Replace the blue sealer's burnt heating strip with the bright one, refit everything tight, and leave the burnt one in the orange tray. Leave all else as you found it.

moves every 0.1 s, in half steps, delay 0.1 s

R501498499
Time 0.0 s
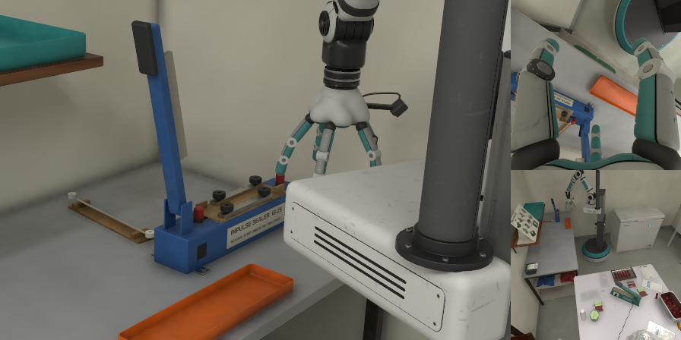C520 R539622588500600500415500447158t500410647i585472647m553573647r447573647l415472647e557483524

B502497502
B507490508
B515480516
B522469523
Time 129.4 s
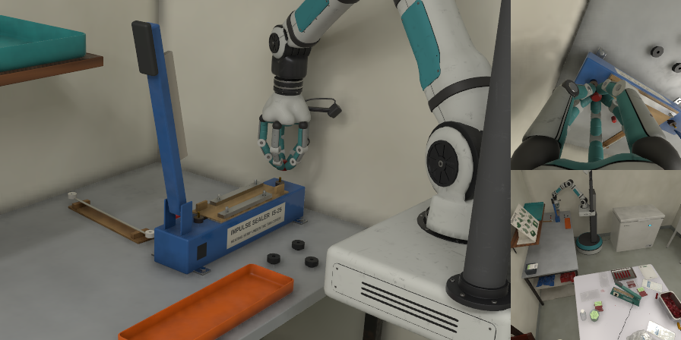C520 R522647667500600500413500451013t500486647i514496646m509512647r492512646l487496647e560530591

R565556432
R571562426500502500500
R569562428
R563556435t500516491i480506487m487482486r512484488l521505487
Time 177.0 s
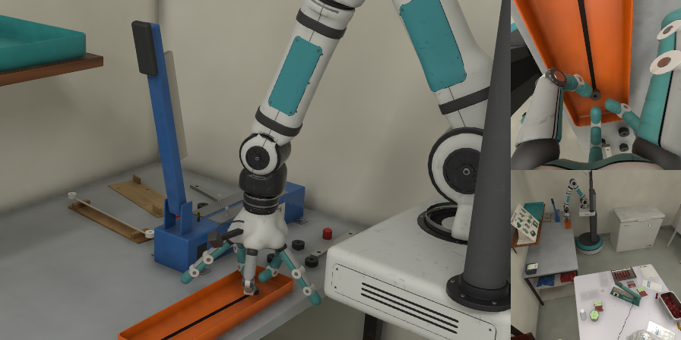C520 R507673580497600505518496598028t500478633i612464629m513518632r487518632l387463629e549519558

R501474501
R497460500499506499500
R487454499497518500500
R466466499494538500500
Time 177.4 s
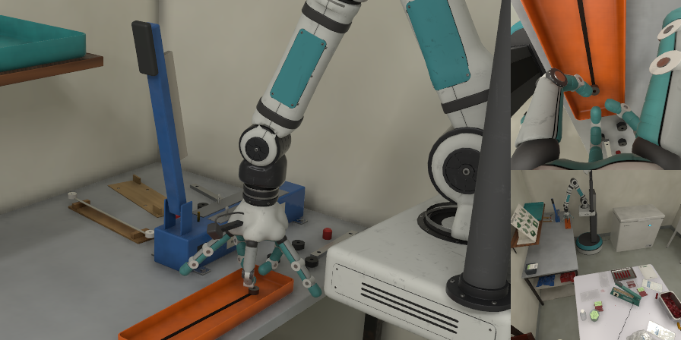C520 R506669580497600504520496598028t500478632i613463629m513518632r487518632l387463629e553517556

R450484499493550499500
R463496499496536499500
hold
hold
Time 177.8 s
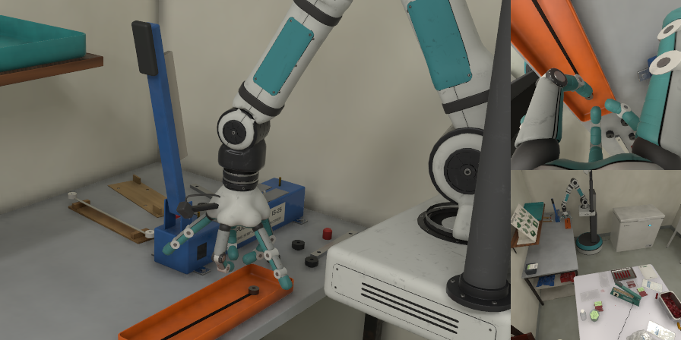C520 R498664579499600502546499589028t500478632i613463629m513518632r487518632l387463629e552517555

hold
Rr500500501
Rt500492507i496501503m504506507r495506507l504502503
Rt500475514i488504510m517523516r483523516l512504510
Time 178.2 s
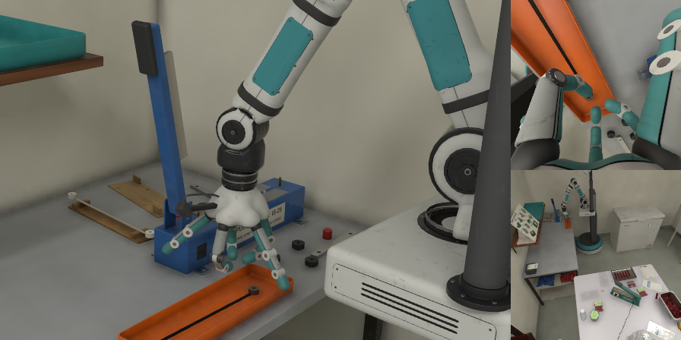C520 R498664579498600502547499588029t500478633i613464629m513518633r487519633l387463629e552517555

Rt500450516i479507514m530541516r470541515l521507514
Rt500445508i477507514m531543508r469543508l522507514
Rt500460500m525534499r475534499l517506509
Rt500478496l509503504
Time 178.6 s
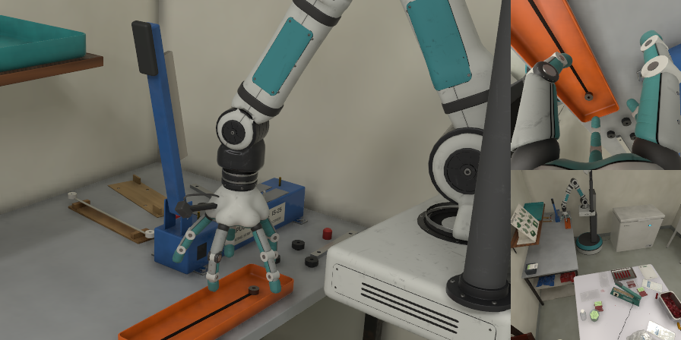C520 R498664579498600502547499588133t500424650i591470644m544560650r456560650l408470644e552517555

hold
hold
hold
R501480501t500504500i498501500m499500499r501499499l501500500
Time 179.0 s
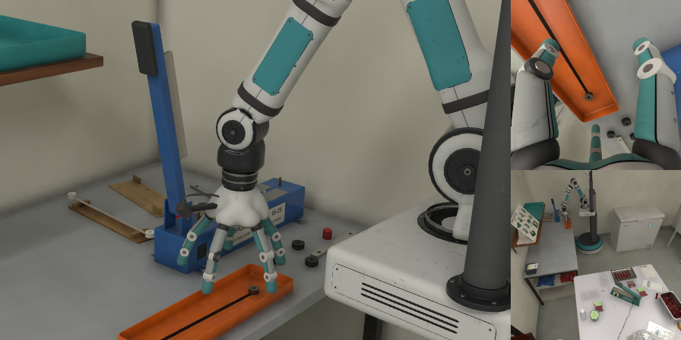C520 R498664579498600502547499589158t500410647i586472646m553572647r447572647l415472647e552517555

R501462501t500510500i495502500m497497499r503497499l505501500
R504454501t500512500i492503500m495494500r505494500l508502500
R506454505t500510500i491503500m495492500r505493500l509503500
R510454519t500507500i490503500m494492500r506492500l510503500
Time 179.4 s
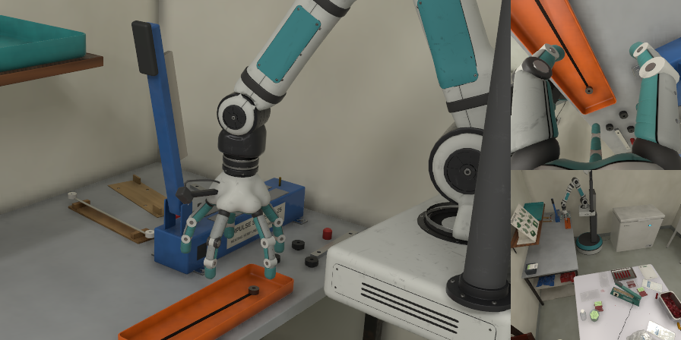C520 R498657580498600502547499589147t500421647i579474647m549567647r451567647l421474647e557515553

R513456533t500505500i490503500m494491500r506491500l510504500
R518460540t500504500i490503500m494491500r506491500l510504500
R520466544t500504500i489504500m494491500r506491500l510504500
R522478551t500505500i489504500m493491500r507491500l511503500
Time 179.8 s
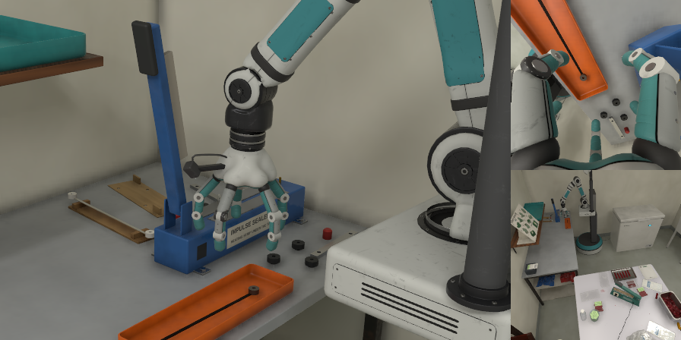C520 R501648587498600501546500589125t500428647i567478647m541557647r458557647l433478647e564513552

R523490558t500506500i489504500m493491500r507491500l511503500
R521496564500506500500t500508500i489503500m493491500r507491500l511503500
R518498564499514499500t500508500i489503500m493491500r507491500l511504500
R512498564499524499500t500509500i489503500m493491500r507491500l511504500
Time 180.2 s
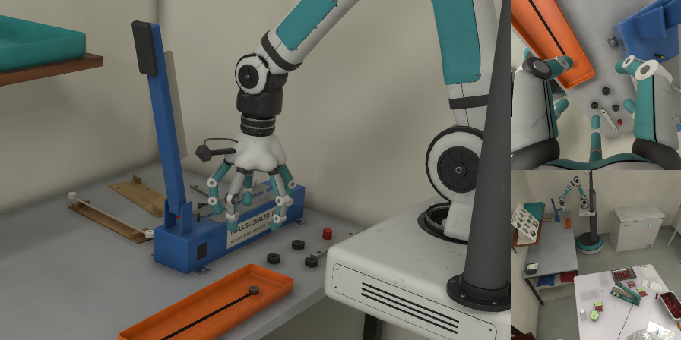C520 R505646599498600501549500587102t500436647i554482647m533546647r467546647l446482647e566513554

R505498566497534497500t500508500i489504500m493490500r507490500l511504500
R497498564497538497500t500509500i489504500m493490500r507490500l511504500
R488500562497540497500t500509500i489504500m493490500r507490500l511504500
R477500557497542497500t500510500i489504500m493490500r507490500l511504500
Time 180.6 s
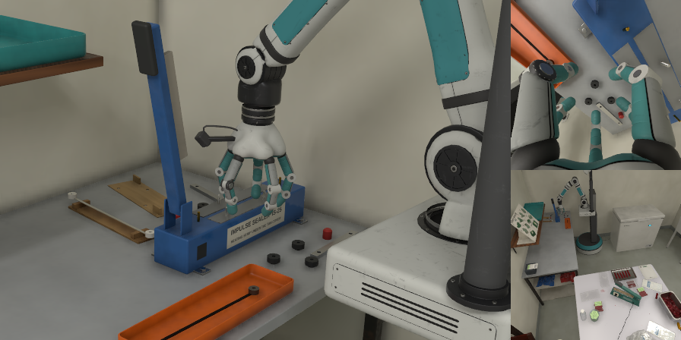C520 R505646613500600498569501572077t500447647i541487647m525535647r475535647l459487647e562515561

R465498552497544497500t500511500i488504500m493490500r507490500l511503500
R457498542497544497500t500511500i488504500m493490500r507490500l512503500
R451498534497544497500t500511500i488504500m493490500r507490500l512504500
R443498525497544497500t500511499i494502499m496495499r504495499l506502499
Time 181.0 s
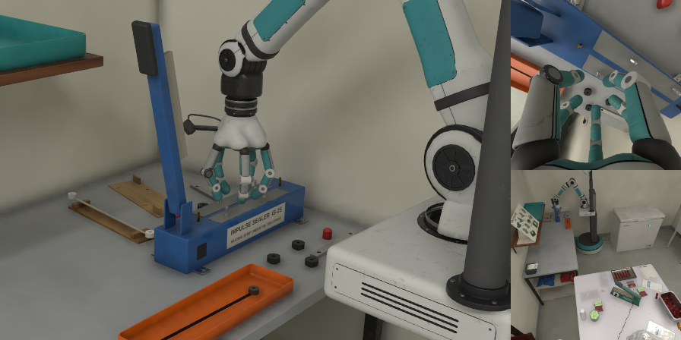C520 R497646623501600495589501546049t500460647i528491647m517524647r483524647l472491647e555520570

R440498519496544496500t500511499i494502499m496495499r504495499l506502499
R437500514497544495500t500511500
R435500510497544495500t500506501i499500500m499499500r501499500l501500500
R437500505498544496500t500508496i485505493m491487493r509487493l515505493
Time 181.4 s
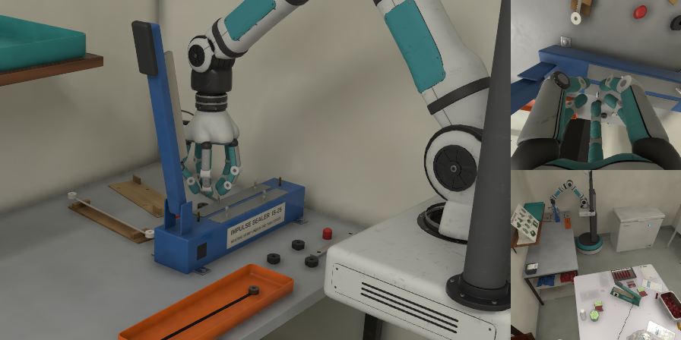C520 R484646627503600492599498515031t500473647i521493646m513518646r487518646l479493646e546526575

R438500504498542496500t500501500i499500500m500499500r500499500l501500500
R439508502497532497500t500503500m501501501r499501501l499500501
R439516502499518499500t500508497i492503495m495493495r505493495l508503495
R441522501500508500500t500499501i503499502m502503502r498503502l497499502
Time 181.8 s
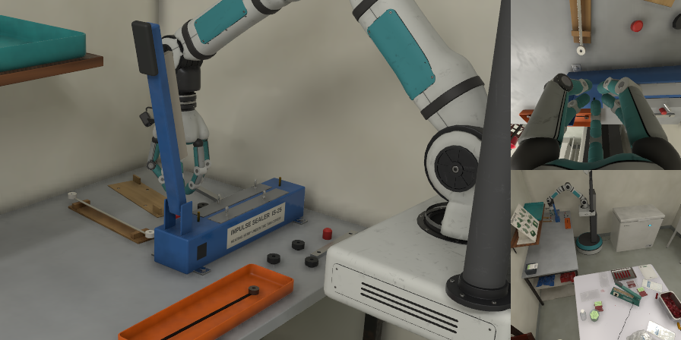C520 R470648628504599489599495488024t500478646i518494645m511515646r489515645l482494646e538534579

R446524500t500499501i502499501m501502501r499502501l498499501
R460530500t500506497i493502496m495494496r505494496l508502496
R477534501t500500501i504499502m502503502r498503502l497499502
R486538501m503504502r497504502l496499502
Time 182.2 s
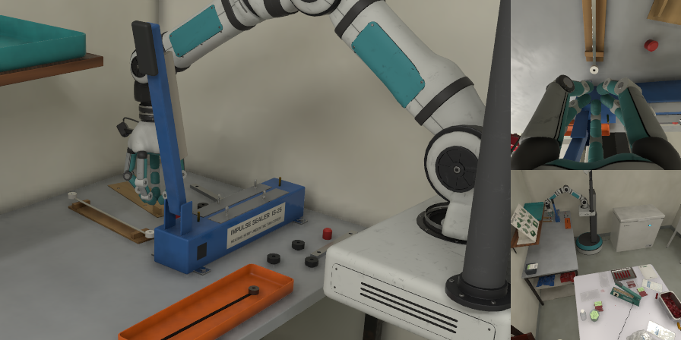C520 R459654628504599489599494486013t500483644i513496643m508511643r492511643l487496643e529542582

R489536501
R494524500
hold
hold
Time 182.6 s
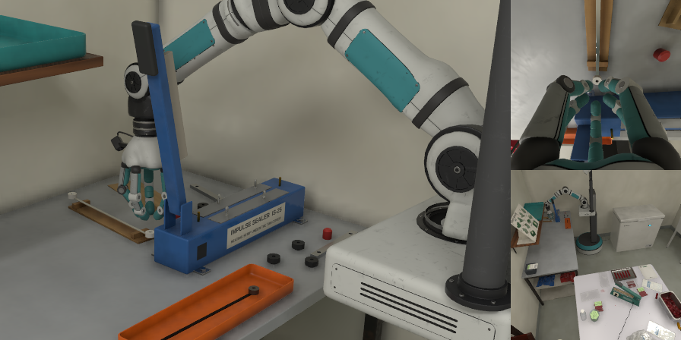C520 R457660628504599489599494486026t500479647i520494647m512517646r488517646l481494646e526547583

R503496500500502500500
hold
hold
R501522501
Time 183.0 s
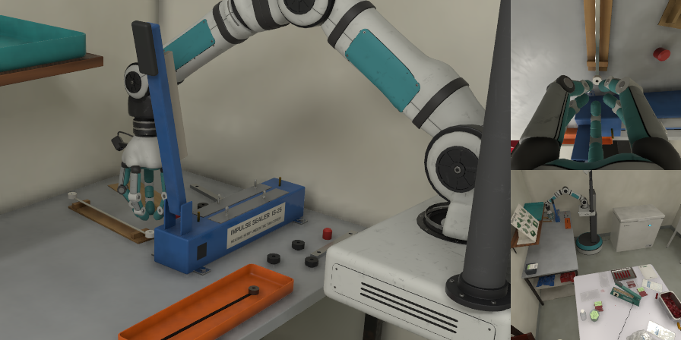C520 R457660628504599489599494485026t500479647i520494647m512517647r488517646l481494646e526547583

R501546501
R501552501
R501538501
R503518500
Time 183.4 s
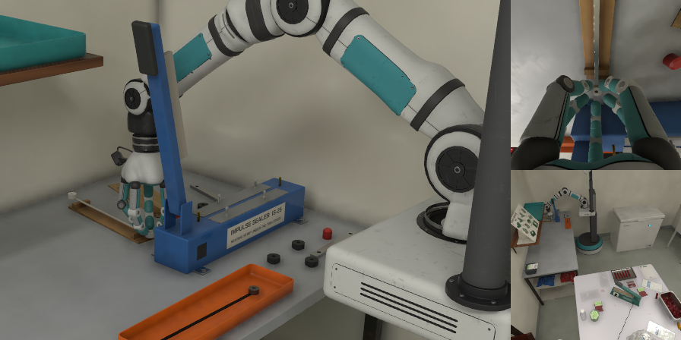C520 R456669629504599489599494485026t500479647i520494647m512517647r488517646l481494646e524551585

hold
R503498500
Rt500502500i498501500m499499500r501499500l501500500
Rt500505500i495502500m497496500r503496500l504501500
Rt500505500i494502500m497495500r505493500
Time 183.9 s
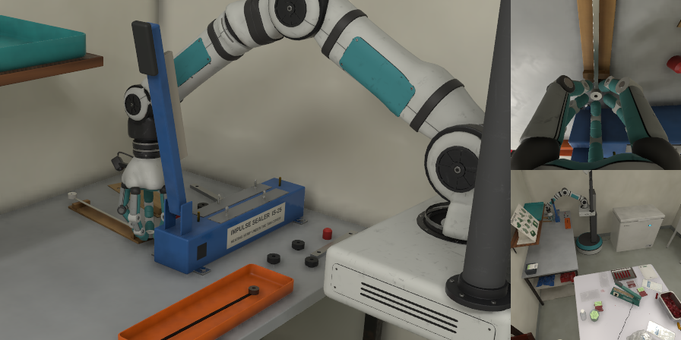C520 R456671628504599489599494485026t500479647i520494647m512517647r488517647l481494646e523552585

Rt500505500i494502500m497496500r503496500l505502500
Rt500505500i494502500m497496500r503495500l505502500
Rt500501500i499500499m497496500r500500499l505502500
Rt500504497i492502495m496495496r505493495l506502496
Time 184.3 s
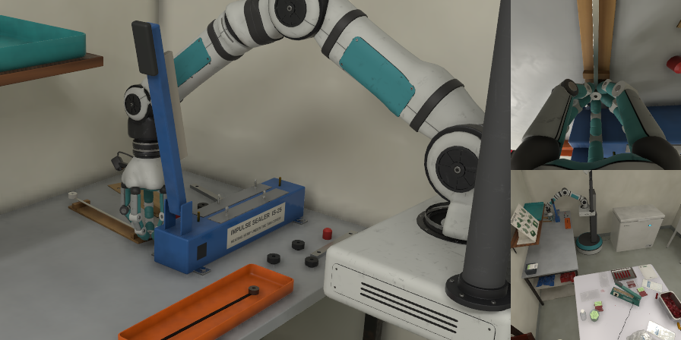C520 R456671628504599489599494485016t500484647i515496648m509513647r490514648l485495647e523552585

Rt500511493i483505489m491487490r510485489l515504490
Rt500517490i476508484m487482484r515480484l522507484
Rt500517490i476508484m487481485r515479484l523507484
hold
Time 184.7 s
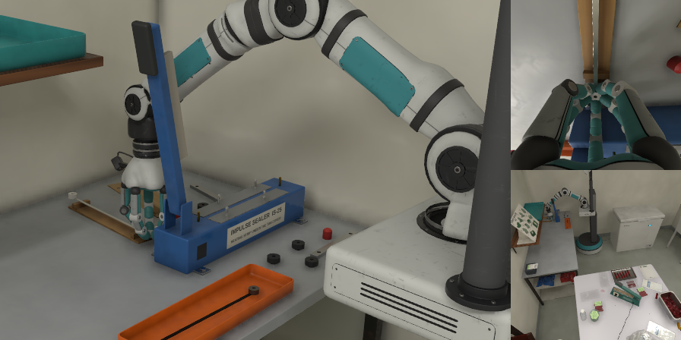C520 R456671628504599489599494485012t500485646i513495647m508511646r492512646l486496646e523552585

Rr513479484
hold
Ri478509484
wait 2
R503496500
R503490500
R503484500i478509485r512478485
R503476500
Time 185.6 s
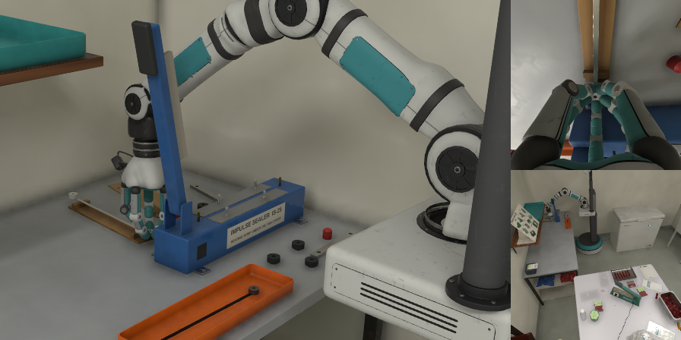C520 R456670628504599489599494485012t500486646i513496646m507511646r492512646l486496646e523552585

R503468500
R503458500
R501454501
R503468500
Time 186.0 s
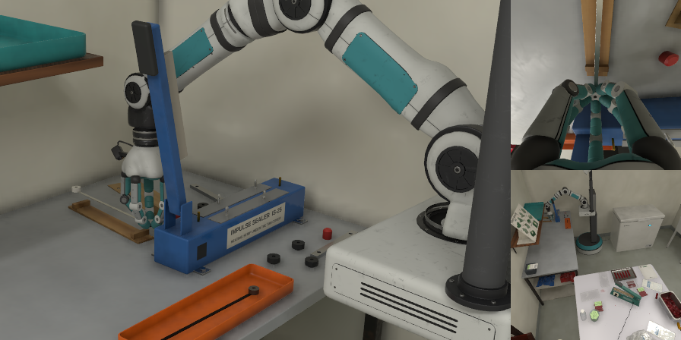C520 R456664628504599489599494485012t500486646i513496646m507511646r492512647l486495646e525549584

hold
hold
hold
hold
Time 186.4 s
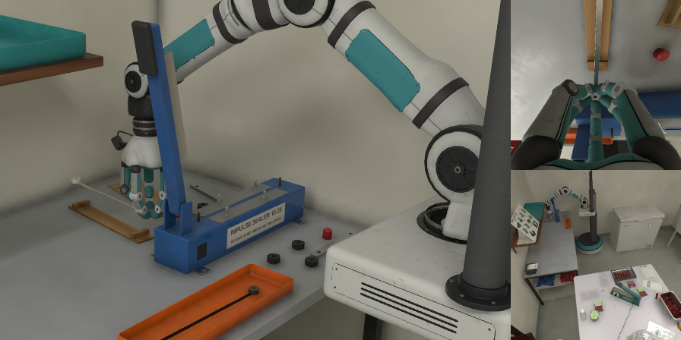C520 R456660628504599489599494485012t500486646i513496646m507511646r492512647l486495646e526547583

R506466502501490501500m489482486r512478484l523508483
R516438509501476501500
R544428528502454504500
R575438548502434504500
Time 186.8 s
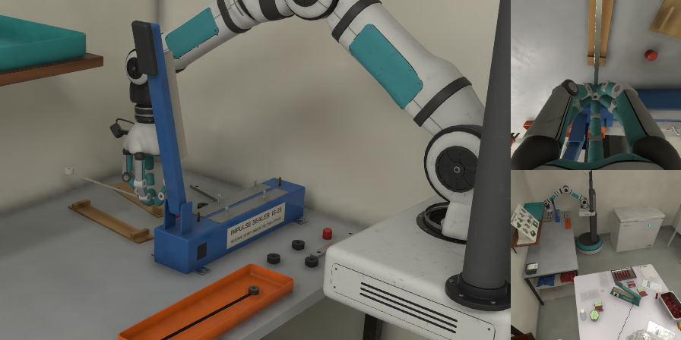C520 R459652630505599490600495498012t500486646i513496646m507511646r491512647l486495646e528544582

R596454564502424504500
R603472567500422503500
R608486568501422501500
R608494568501422501500
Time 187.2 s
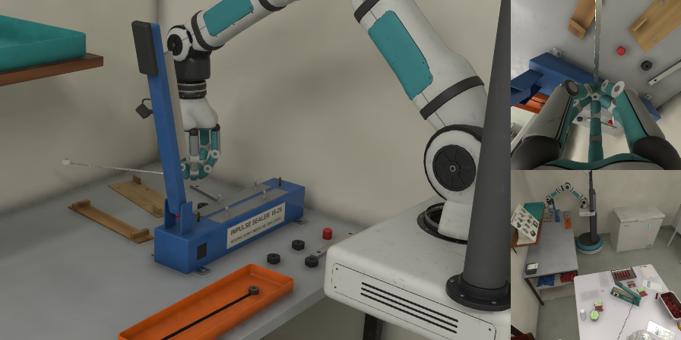C520 R479644643506600494586498550012t500486646i513496646m507511646r491512647l486495646e539535583

R608498568500420500500
R606500570501420499500
R606502570501422499500
R603506567501424496500
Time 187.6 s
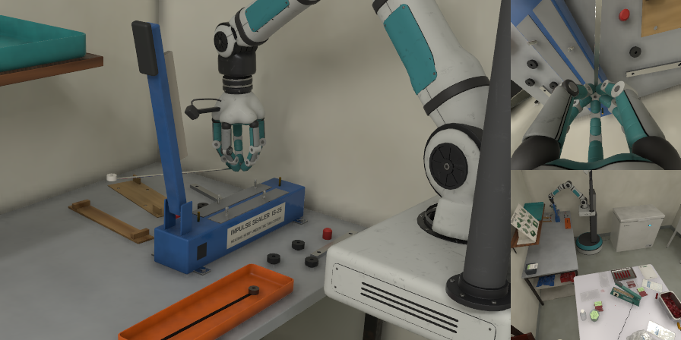C520 R501644658507600499544498590012t500486646i513496646m507511646r491511647l486495646e549532587

R591514557501432496500
R571522544500444497500t499516490i479510485m490481486
R540514524500466497500
R515504508
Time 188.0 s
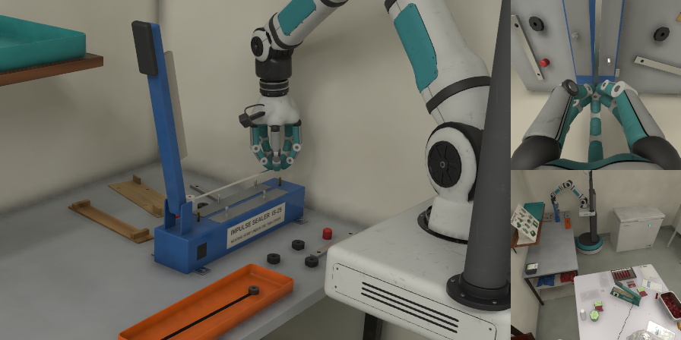C520 R519647670509600502500498600012t500486646i513496646m508511646r491511647l486496646e556532592

hold
hold
hold
hold
R499498499
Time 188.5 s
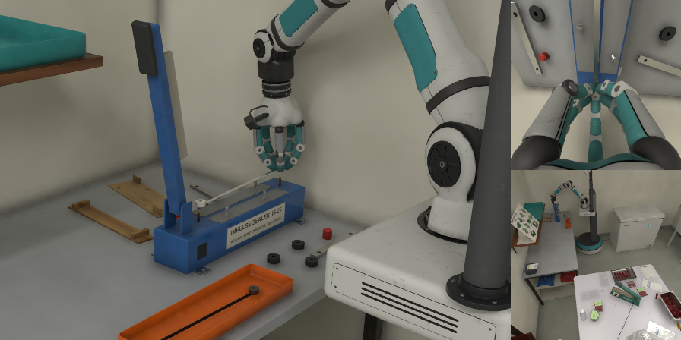C520 R520648670510599503498498600012t500486646i513496646m508511646r491511647l486496646e556532592

Rt499516490r514479483l523507484
hold
hold
R504506498499502501500
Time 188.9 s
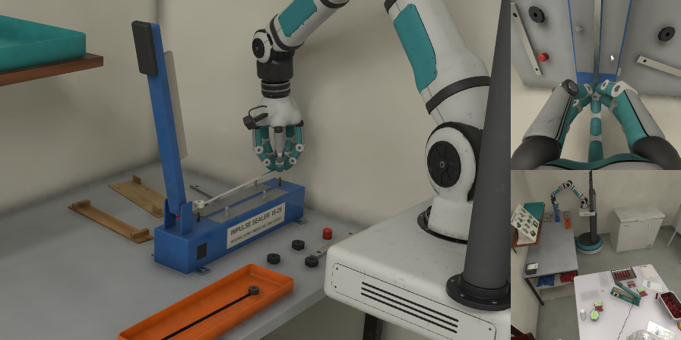C520 R519648670510599503498498600012t500486646i513496646m508511646r492512646l486495646e556532592

R505512497497504503500
R504512498
R503508500
R501506499
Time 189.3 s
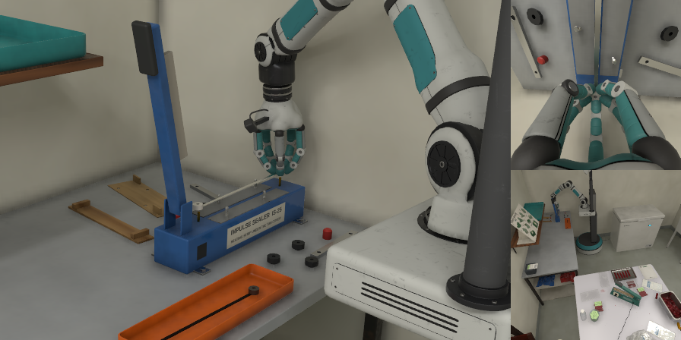C520 R520650670509600501500499600012t500486646i513496646m508511646r492512646l486495646e556533593

R501508499
R501508499t499516490r512478484
R501510499
R501510499
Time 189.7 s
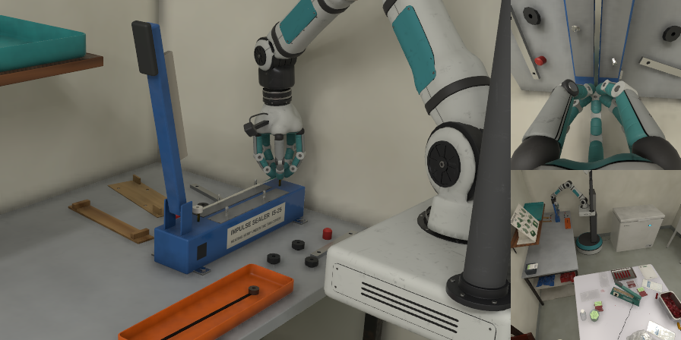C520 R520652670509600501500499600012t500486646i513496646m508511646r492512646l486495646e555534594

R501510499
R501510499
R501510499
R501506499
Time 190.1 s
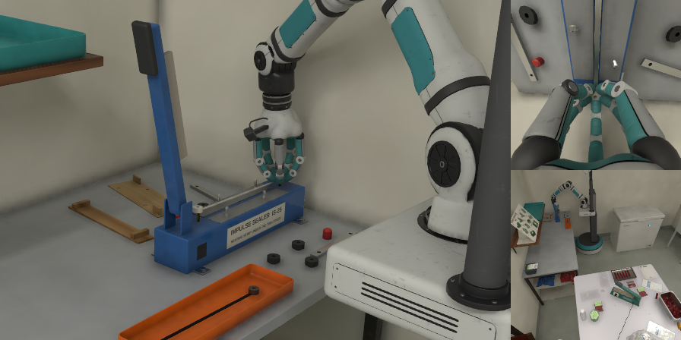C520 R520655670509600501500499600012t500486646i513496646m508511646r492512646l486495646e555535595

hold
hold
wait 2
R501498499500498500500t499516490r511477483
hold
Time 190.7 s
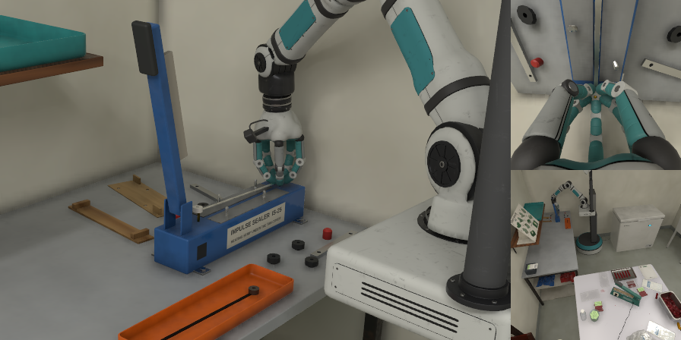C520 R520655670509600501500499600012t500486646i513496646m508511646r492512647l486495646e555535595

R501498499500498500500
R501498499500496500500
hold
Rt499516490i479510486m490482487r514479483l523507483
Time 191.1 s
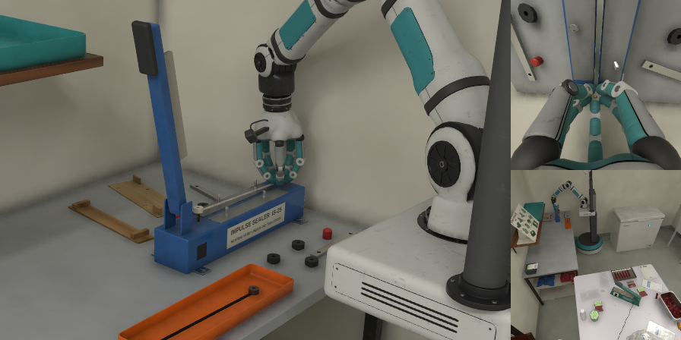C520 R520655670509600501497499600012t500486646i513496646m508511646r490511646l486495646e555535595

hold
hold
R501500499500500503500
R501504499499502504500
